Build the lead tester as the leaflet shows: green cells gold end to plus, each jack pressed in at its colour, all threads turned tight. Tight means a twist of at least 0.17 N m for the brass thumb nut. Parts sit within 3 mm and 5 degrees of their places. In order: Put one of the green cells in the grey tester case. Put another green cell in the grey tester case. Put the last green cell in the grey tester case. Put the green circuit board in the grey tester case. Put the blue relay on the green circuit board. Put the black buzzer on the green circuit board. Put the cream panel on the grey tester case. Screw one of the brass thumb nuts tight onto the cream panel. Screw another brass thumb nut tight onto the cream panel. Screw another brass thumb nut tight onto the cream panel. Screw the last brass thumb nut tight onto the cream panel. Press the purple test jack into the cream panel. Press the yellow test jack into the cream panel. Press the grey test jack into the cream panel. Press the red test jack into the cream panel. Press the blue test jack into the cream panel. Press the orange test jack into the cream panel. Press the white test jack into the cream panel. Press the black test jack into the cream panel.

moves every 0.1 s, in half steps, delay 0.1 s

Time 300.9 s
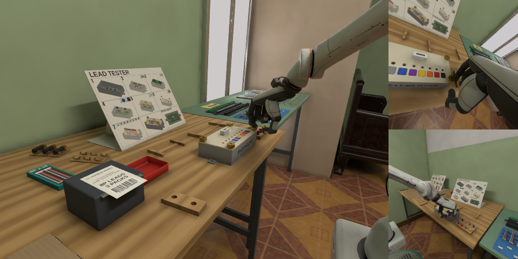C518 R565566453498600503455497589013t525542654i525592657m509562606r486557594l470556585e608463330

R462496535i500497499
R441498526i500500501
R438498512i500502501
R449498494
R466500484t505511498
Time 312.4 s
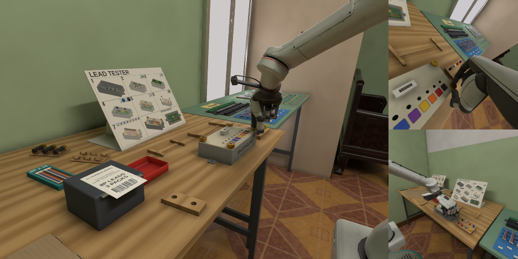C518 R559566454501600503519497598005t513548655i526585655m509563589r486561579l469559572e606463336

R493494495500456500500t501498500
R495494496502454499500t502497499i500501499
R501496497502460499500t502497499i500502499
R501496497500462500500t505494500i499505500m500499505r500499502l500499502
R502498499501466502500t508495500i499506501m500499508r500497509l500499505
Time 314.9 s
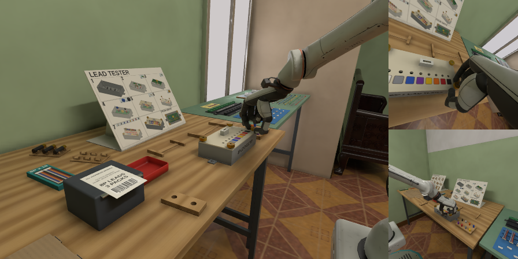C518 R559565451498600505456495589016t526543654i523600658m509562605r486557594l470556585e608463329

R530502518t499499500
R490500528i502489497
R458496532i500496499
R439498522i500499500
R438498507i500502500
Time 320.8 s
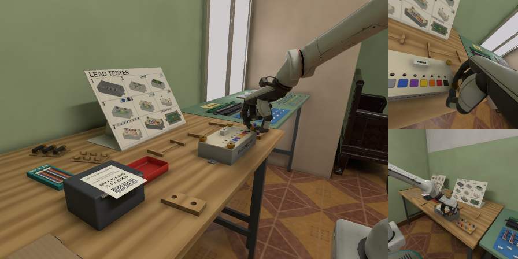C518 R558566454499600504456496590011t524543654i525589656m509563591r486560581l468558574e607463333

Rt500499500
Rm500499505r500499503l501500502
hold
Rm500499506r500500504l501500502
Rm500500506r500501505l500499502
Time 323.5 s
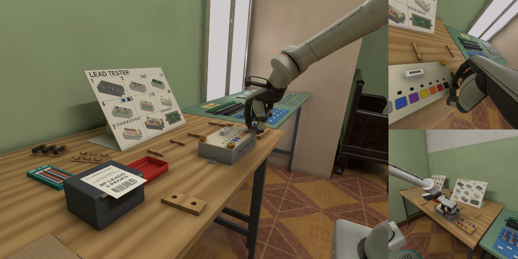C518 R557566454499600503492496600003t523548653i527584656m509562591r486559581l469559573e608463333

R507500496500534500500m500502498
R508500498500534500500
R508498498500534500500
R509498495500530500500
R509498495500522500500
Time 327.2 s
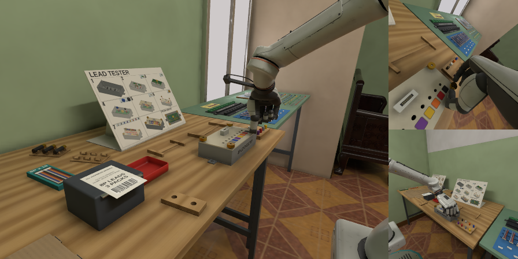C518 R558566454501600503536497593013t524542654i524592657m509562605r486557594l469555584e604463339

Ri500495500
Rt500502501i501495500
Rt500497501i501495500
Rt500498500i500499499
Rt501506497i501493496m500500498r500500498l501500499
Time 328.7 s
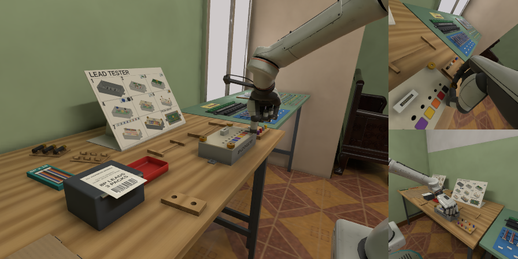C518 R558566454501600503538497592005t523546654i525584656m509561592r486558582l470558574e603463340

R501498497500526500500
Rt504518492m500502498r500502499l500501499
hold
hold
R502498499500516500500t506518492r499502499
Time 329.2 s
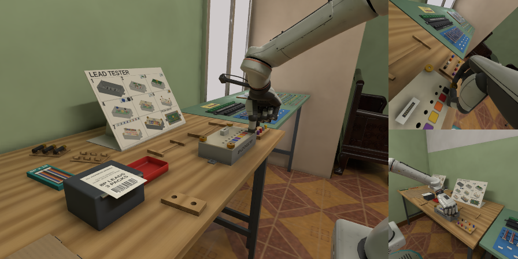C518 R558566454502600503548497588006t522547653i525584656m509564589r486560580l469560573e601463342

R502498499500526500500
R500500500499518498500
hold
R502498499
hold
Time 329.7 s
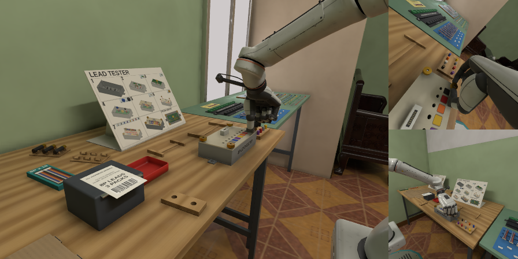C518 R558566454503600502558497581007t520545654i525585656m509564589r485561579l469560572e599464345

Rt506514495i502487494
R502500499t502505498i501495498
Rt500499500i500501500
Rt500499500
Rt501499500i500502500
Rt501498500i500502500
Rt500496500i499503500
Rt500496500i499503499
Rt500496500
hold
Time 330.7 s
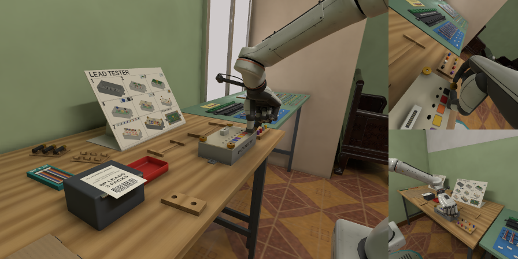C518 R558566454503600502559497581015t520541653i525590655m509564589r485561579l469560572e599464345

Rr501500500l499500500
hold
R502498499
R502496499
Rt500500501r499500500l501500500
R500494500t502502501i499501501m500498507r499499502l501500502
R500494500t503502501m500499508r500497509l501498504
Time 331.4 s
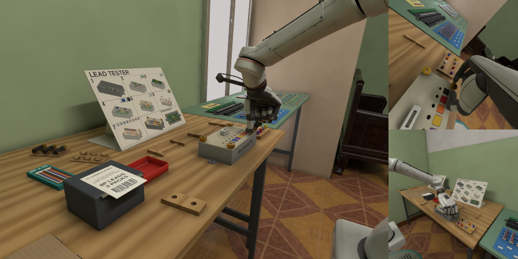C518 R558566454503600502559497581016t520539654i525590655m509563590r486561580l468560573e599464345

Rt504502501i500501501m500500508r500498506l502496509
Ri500501500m500500509r500499504l501498505
R502498499i500501500r500497505
Rm500500503l500500502
R502496499m500500503r500498504
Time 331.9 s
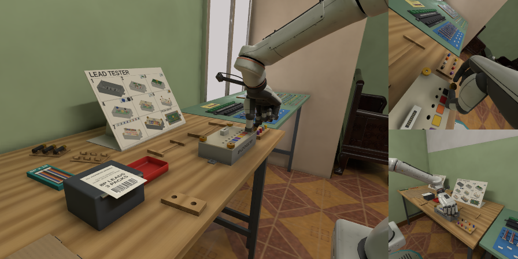C518 R558565454503600502559497581014t524541655i525592656m509562603r486556590l469557580e599464345

R499486498r500501502l501500502
R499474498r500501502l501500502
R502458499r500501502
R504448503l500499502
R512456518
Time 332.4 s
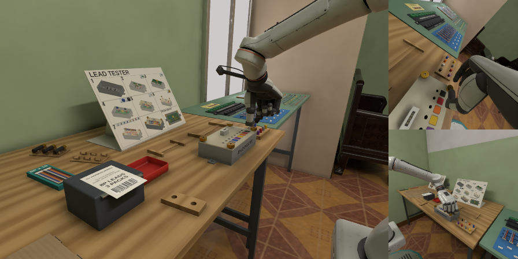C518 R558557454503600503559496581014t524541655i525592656m509562605r486557593l469556583e601464343

R522470536
R524484539l501500501
R520494532
R512498518
hold
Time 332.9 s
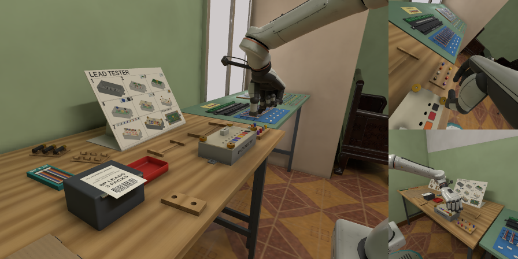C518 R563553463503600502559497581014t524541655i525592656m509562605r486557594l470556585e600464346

hold
hold
hold
Ri500500501
Rt501496506i499506508
Rt500481517i496523519
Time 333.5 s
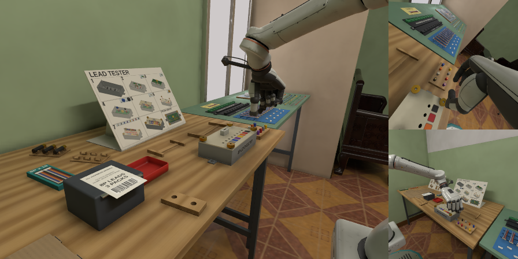C518 R563553463503600502559497581016t524540656i524594659m509562605r486557594l470556585e600464346

Rt500465522i496543520
Rt499456515i499542511
Rt498462503
Rt497478497i501513497
hold
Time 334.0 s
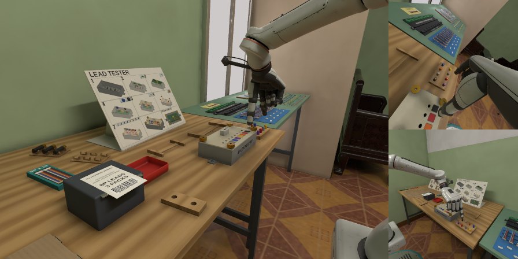C518 R563553463503600502559497581095t522487676i521644678m509562605r486557594l470556585e600464346

Rt499497499
hold
Rt500508502i500498501
R502500499501494502500t500514502i500492502
R503500501501488502500t500516501i500489502
R504500503500484500500t500511500i500489501
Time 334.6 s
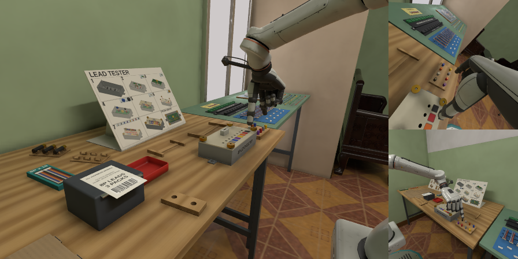C518 R563553463502600502556497583085t521495677i521640679m509562605r486557594l470556585e601464344

R502500503500478500500t500509499i500495498
R503502505500472500500t500512500
R504502507502468499500t500513500i500495499
R506502506503466501500t500513500i500490500
R505502504503464501500t500510500i500487500
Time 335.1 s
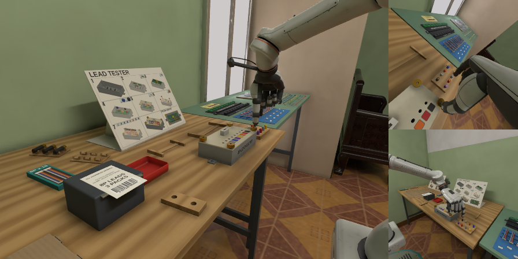C518 R564554464502600503534497594060t522513677i521629678m509562605r486557594l470556585e604463340

R506502506503464501500t500509500i500489500
R504502507501464502500t500509500i500488500
R504502507501464502500t500508500i500488500
R504502507501464502500t500508500i500488500
R504502507501464502500t500509500i500488500
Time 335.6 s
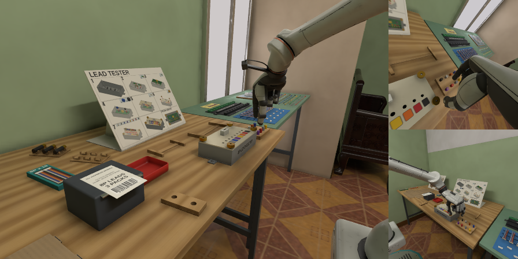C518 R565555467501600504496497600034t521529677i522606678m509562605r486557594l470556585e606463338

R504502507501464502500t500509500i500488500
R506502506503464501500t500510500i500487500
R507502508503464501500t500510500i500487500
R504504507501464502500t500509500i500494500
R502504508499462503500t500504500i500495500
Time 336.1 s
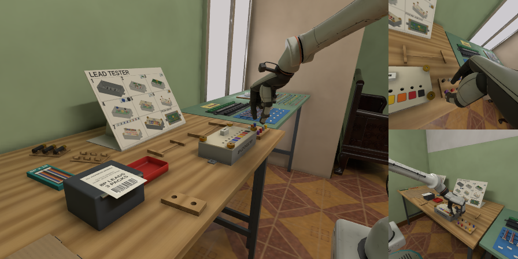C518 R566556469500600505465496594012t522542677i522589678m509562605r486557594l470556585e606463340

R502502508499462503500t500503500
R504502507502464503500t500504498i501492498m500500499r500500499l500500499
R504502507501464502500t500501500i500499500m499500500r500501500l500499500
R504502507499464503500
R503504510499462503500m500500501r500500501
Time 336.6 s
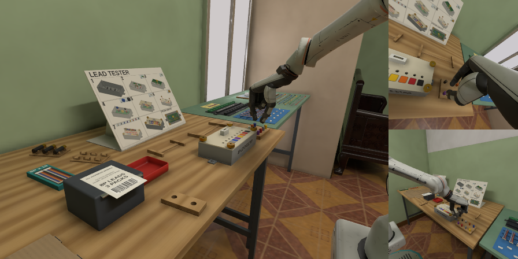C518 R567557471497600504435495576004t522547676i522584678m509562605r486557593l470555584e605464349

R505504509501464502500i500502500
R504504507500464500500
R503504505498464501500
R504504507498462501500
R505504509500464500500
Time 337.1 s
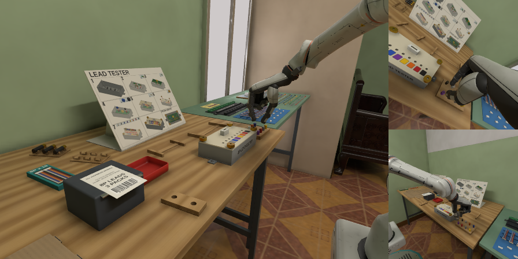C518 R567558473495600503413494548007t522546677i522586678m509562606r486557594l470555585e606467362

R504504507500466500500
R503502505498468501500
R505502504498472501500
R503502505498476501500
R502502503500480500500
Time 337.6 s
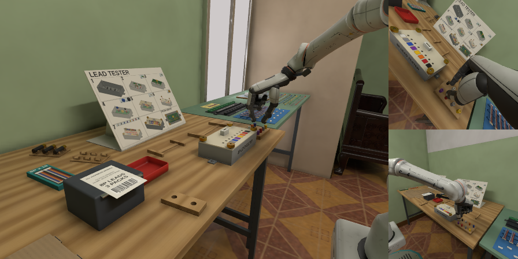C518 R568559476494600502402493517007t522546677i522586678m509562606r486557594l470555585e607472373

R501502502500484500500
R500500500498488501500
R501500502498490501500
hold
hold
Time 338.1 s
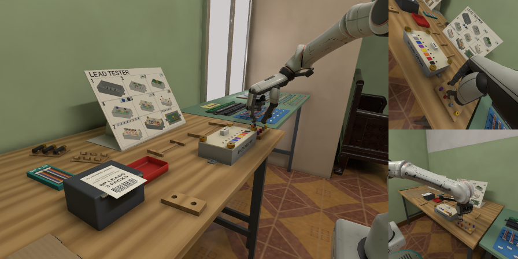C518 R569560476493600501400493506007t522546677i522586678m509562606r486557594l470555585e607474378

hold
hold
hold
R500498496
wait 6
R496510484501500497500
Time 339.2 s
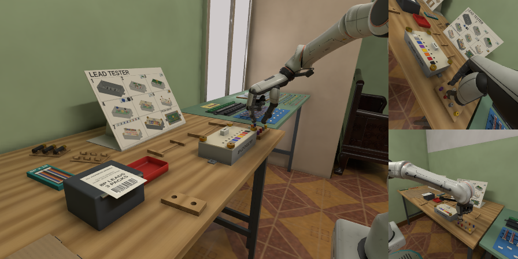C518 R569560476493600500400493507007t522546677i522586678m509562606r486557594l470555585e607474378

R493522472
R494532476
R497536486500498500500
R498532492
R501520497
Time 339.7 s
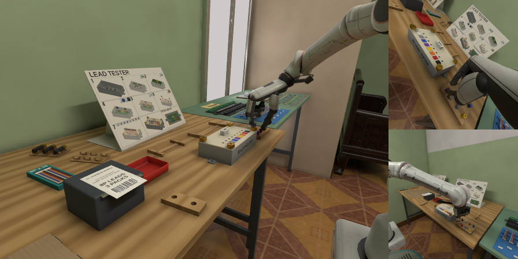C518 R567568471494600500400494506007t522546677i522586678m509562606r486557594l470555585e606473376

R502508499
hold
hold
R499498498t500504500i500497500
Rt500506500i500495500
Ri500495500
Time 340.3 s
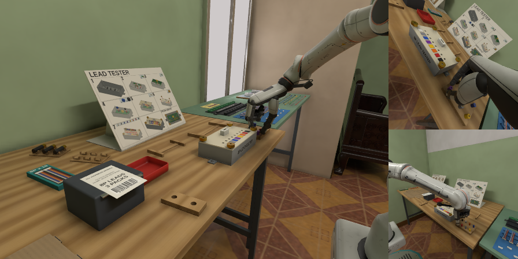C518 R567570472494600500400494506004t522548677i522585678m509562606r486557594l470555585e606474376

Rt500505500i501495500
Rt500502499i501498499
Rt500506498i501495498m500500498r500500498l500501498
Rt500509497i501492497m500499495r500500496l501501496
Rt501511497i501490497r500500496
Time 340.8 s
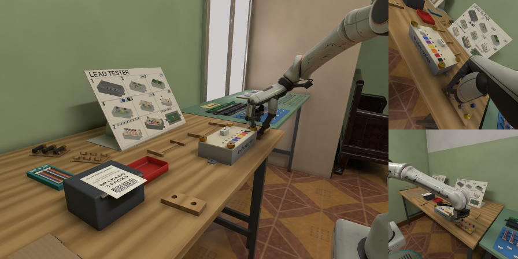C518 R567570472494600500400494506000t521551677i523581678m509562604r486557592l470556583e606474376

Rm500500495r500500496l501501496
Rm500500495r500500496l501501496
Rr500500496
Rm500500496r500501496l500501497
Rm500500496r500501496l500501497
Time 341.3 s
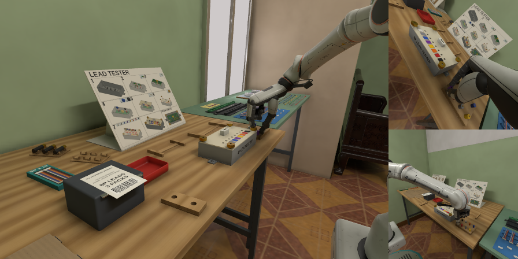C518 R567570472494600500400494506000t521551677i523581678m509562597r486557586l470557578e606474376

R501496497t502512496i502489496m500500496r499501496l500501497
R501484497t503519494i503483494m500500496r499501497l500501497
R499468498t503521493i503481493m500501496r499501497
R494448494500494500500i503480493r500502498l500501498
R488434486500490500500t503521493m500501497
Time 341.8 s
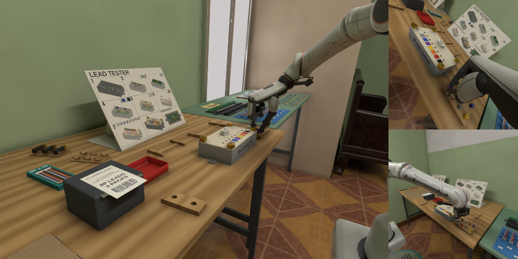C518 R567565471494600500400494505000t521552676i523580678m509563591r486558581l469559573e606473375

R471432468500488500500r500502499
R454442450500486500500
R442464436500484500500
R433484429500486500500
R430494427498486501500
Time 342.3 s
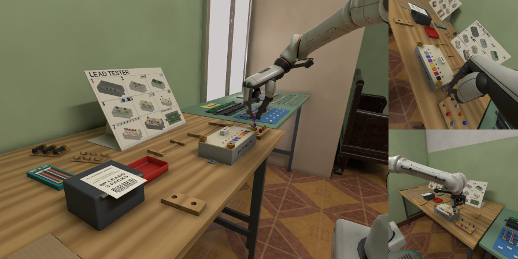C518 R556551460494600501400494492000t521552677i523580678m509564589r486560580l469559572e603468364

R432498426498484501500
R434498431498486501500
R438500434498488501500
R446504443498488501500
R457508455498490501500
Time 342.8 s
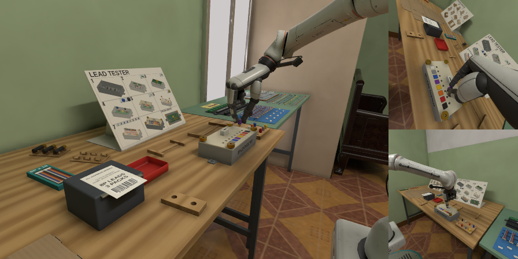C518 R538551441495600500402495480000t521552677i523580678m509564589r486560580l469559572e601466355

R474514473498494501500
R488518486499496503500
R496512493
hold
hold
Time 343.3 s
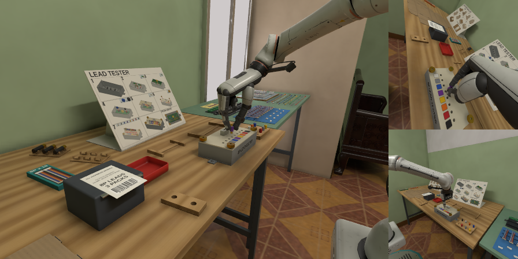C518 R533554435494600499403494475000t521552677i523580678m509564589r486560580l469559572e600466354

hold
hold
hold
R503500501
hold
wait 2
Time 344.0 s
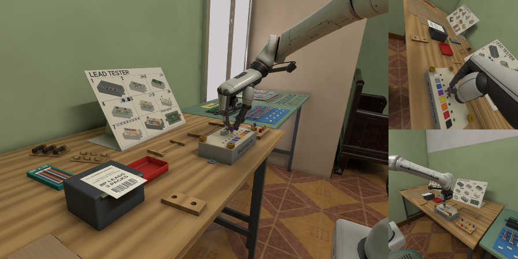C518 R533554435494600499403494475000t521552677i523580678m509564589r486560580l469559572e600466354

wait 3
R503506498
R508512498497500499500
R506512499
R502508499500500500500
R497506499t504522492r499501499
R497504499
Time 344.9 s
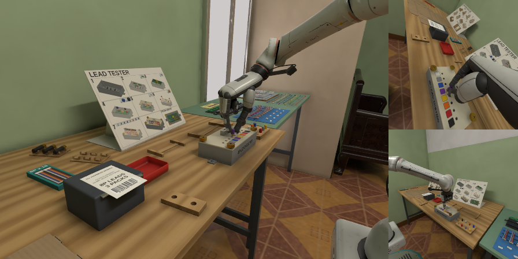C518 R534557435494600498403494475000t521552677i523580678m509564589r486560580l469559572e600466355

R498504501
R500502500
R501504497
R504506495
hold
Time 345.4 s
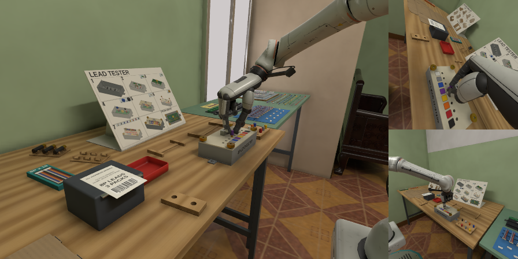C518 R533558435494600498403494475000t522552676i523580678m509564589r485561579l469559572e600466356

hold
hold
R502508499
R502510499
hold
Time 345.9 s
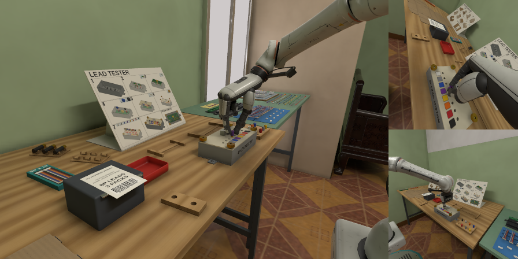C518 R534559435494600498403494475000t522553676i523580678m509564589r485561579l469559572e600466356

hold
R502512499t505532487i506469486m500500501r500500501l500500501
R503516498t507542480i509460479
R503520498t507543480i509459478r500501500
R503522498i509458478l501500499
Rm500500499
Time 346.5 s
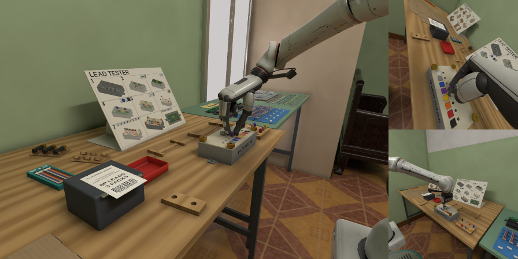C518 R534559435494600498403493475000t522553676i523580678m510564590r485561580l468559573e600466356

Rt505543480r500500499
hold
hold
R503506501t502523492i504477491
R501498502t501500500i500499500
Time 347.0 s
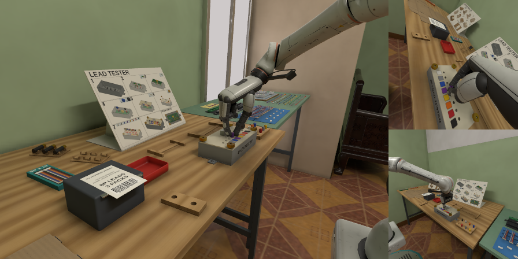C518 R534560435494600498403494475000t521553676i523580678m510564589r486561579l469559572e600466356

R501496502t500499500i500501500
Rt501499500i500501500
R500496500t500499499i500501499
R500494500t500498499i499502499
Rt500496500i499504500m500499506r500498505l501498505
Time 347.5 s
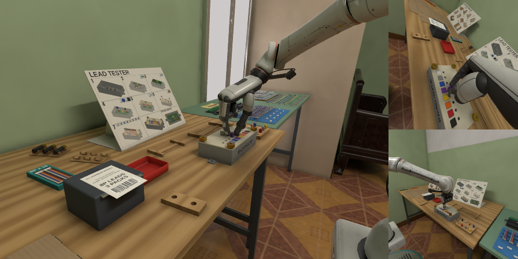C518 R534560435494600498403494475002t521550676i523583678m510564589r486561579l469559572e600466356

R502496499i499505500l500498504
Ri500502500m499498511r500497510l501497508
Rm499500506l501499505
R502496499i500499500m499501506r500500505
R502482499m500500503r500500503l500500502
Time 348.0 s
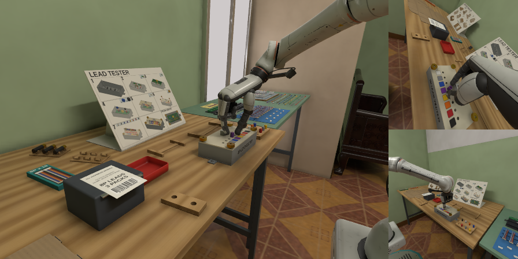C518 R534559435494600498403494475006t521547676i522587678m509562600r486558590l469556580e600466356

R504468503500504500500m500500503r500500503l500500502
R523466521500520500500m500500503l500500502
R546476546500534500500m500500503r500499502l501500502
R563490564500544500500
R570504573500550500500l501499502
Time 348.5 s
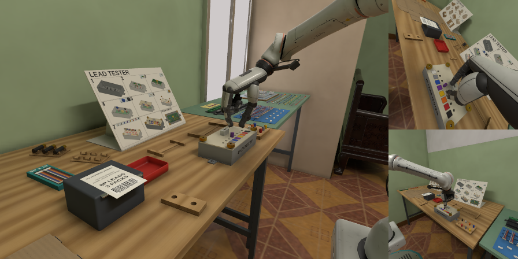C518 R541552443494600499400494493006t521546676i522587678m509562604r486557594l470556583e602465353

R573510578500554500500
R576512579502556499500
R575514577503554498500
R572512577504552500500
R573512578504554500500
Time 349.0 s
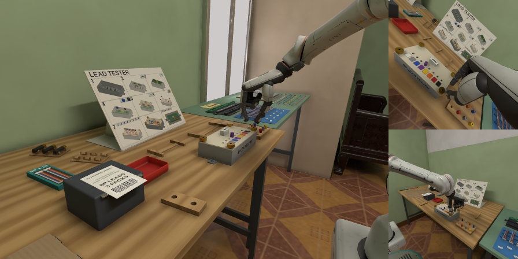C518 R562556467494600501412494547006t521546676i522587678m509562605r486557594l470555585e605466355

R575512577503554498500
R572512577503552498500
R568510574503550498500
R561508565503546498500
R550508553503538496500
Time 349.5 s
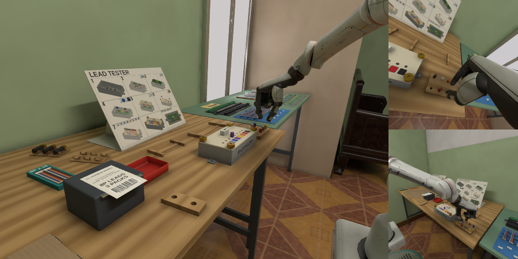C518 R580559486495600503440494580006t521546676i522587678m509562605r486557594l470555585e607467361

R536504540503528496500
R523502526503518498500
R511502512503510498500
R505500504
hold
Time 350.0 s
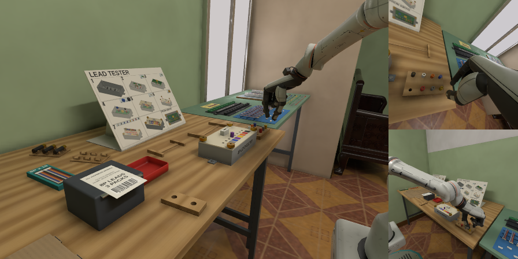C518 R587560494496600505457494590006t521546676i522587678m509562605r486557594l470555585e607468364

hold
hold
hold
R498498497
hold
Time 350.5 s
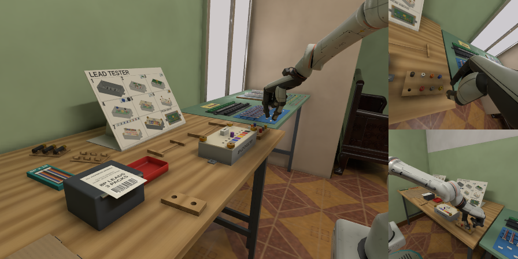C518 R587560494497600505457494590006t521546676i522587678m509562605r486557594l470555585e607468363

hold
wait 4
R485510494
R474522489
R474534489
R484536495
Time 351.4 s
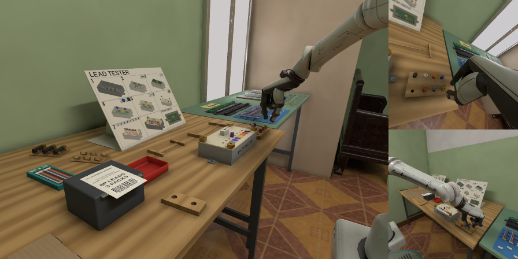C518 R584563493497600505457494590006t521546676i522587678m509562605r486557594l470555585e606468364

R494532497
R499520498
R499510498
hold
hold
